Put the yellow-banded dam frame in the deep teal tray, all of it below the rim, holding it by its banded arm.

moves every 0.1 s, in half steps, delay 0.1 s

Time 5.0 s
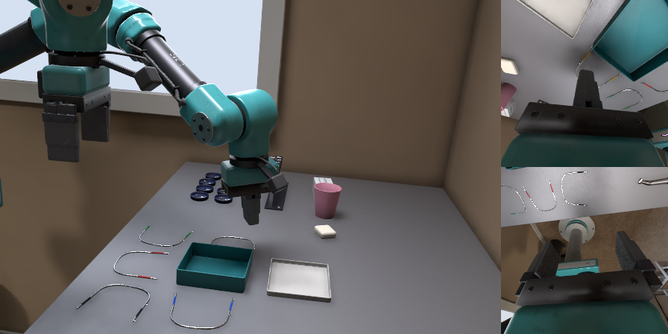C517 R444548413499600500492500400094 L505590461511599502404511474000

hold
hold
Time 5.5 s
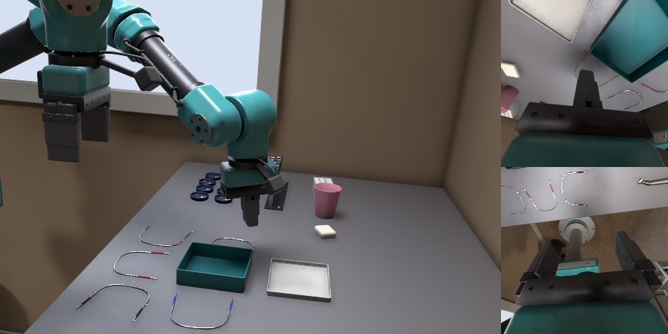C517 R444548413499600500492500400094 L506590461511599501404511474000

L503506500500518506500
L504508502500524506500
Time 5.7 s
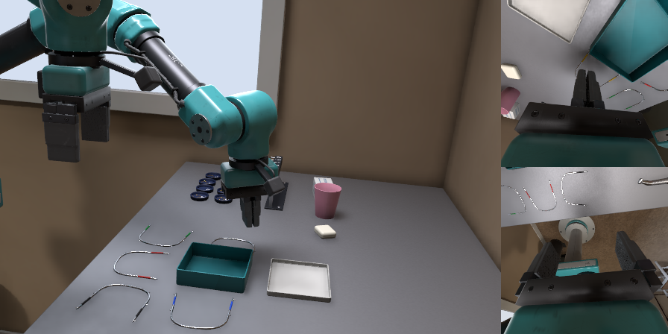C517 R444548413499600500492500400094 L506591461509600501403509479011

L504510502501528507500
L505510503501528507500
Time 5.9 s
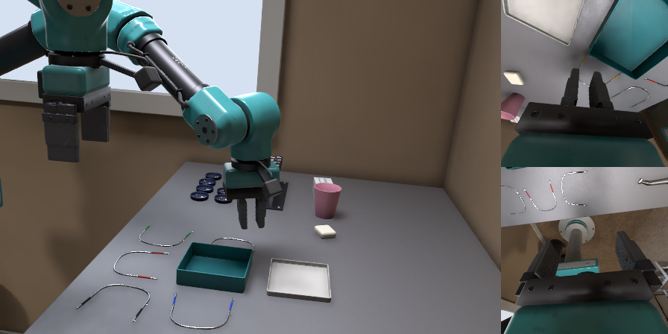C517 R444548413499600500492500400094 L506592461507600500401507489024

L504510502501528507500
L504510502501526507500
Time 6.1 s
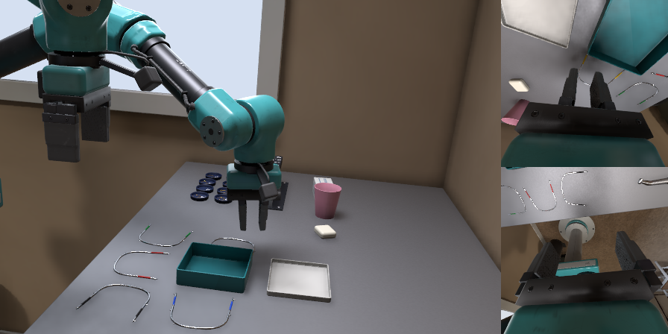C517 R444548413499600500492500400094 L507593462504600500400504500024

L503506500500518506500
L503504500498512504500
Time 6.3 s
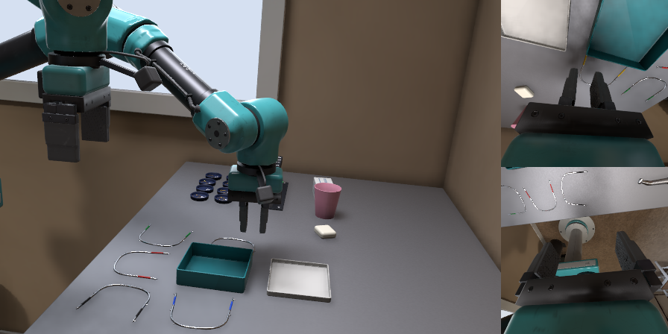C517 R444548413499600500492500400094 L507594462501600500400501510024

L502502499500508503500
L500502500
